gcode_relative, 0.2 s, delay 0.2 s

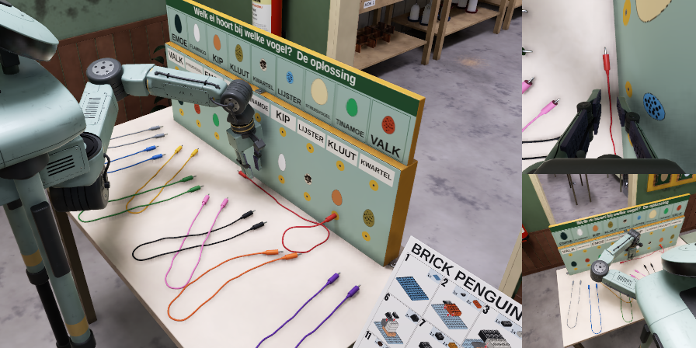R 707 -18 73, 20 1 -98, 98 -9 20, 26. Base. Camera -58 -990 922, 52 63 -58, 77 -64 0

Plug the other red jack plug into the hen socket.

G91 G1 X2.0 Y8.9 Z-11.8 A0.0 B0.0 C0.3 S25.8
